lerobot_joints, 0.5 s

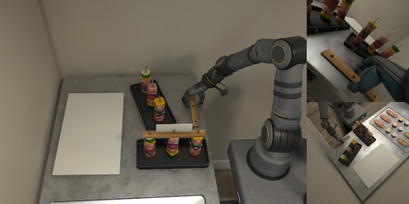R joints 94 22 27 122 47 37 -107, 289 -289 16, 0 7 -100, 100 1 0, 34, tips 13 16 104, 20 63 105, 5 63 105. Torso joints 532. Base. Camera 492 614 1055, -3 -66 -75, -100 3 1
{"j1.pos": 93.5, "j2.pos": 22.0, "j3.pos": 26.9, "j4.pos": 122.5, "j5.pos": 47.0, "j6.pos": 36.5, "j7.pos": -106.5, "grip.pos": 43, "thumb_x.pos": 12.9, "thumb_y.pos": 15.5, "thumb_z.pos": 104.4, "index_x.pos": 20.2, "index_y.pos": 62.6, "index_z.pos": 105.2, "middle_x.pos": 5.3, "middle_y.pos": 62.6, "middle_z.pos": 105.1, "t1.pos": 532.3, "forward.pos": 0.0, "left.pos": 0.0, "turn_left.pos": 0.0}

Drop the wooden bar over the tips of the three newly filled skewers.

{"j1.pos": 93.5, "j2.pos": 23.0, "j3.pos": 27.0, "j4.pos": 122.5, "j5.pos": 47.3, "j6.pos": 35.7, "j7.pos": -107.3, "grip.pos": 42, "thumb_x.pos": 12.9, "thumb_y.pos": 17.7, "thumb_z.pos": 104.4, "index_x.pos": 19.8, "index_y.pos": 61.4, "index_z.pos": 105.2, "middle_x.pos": 5.3, "middle_y.pos": 61.9, "middle_z.pos": 105.0, "t1.pos": 532.3, "forward.pos": 0.0, "left.pos": 0.2, "turn_left.pos": 0.0}
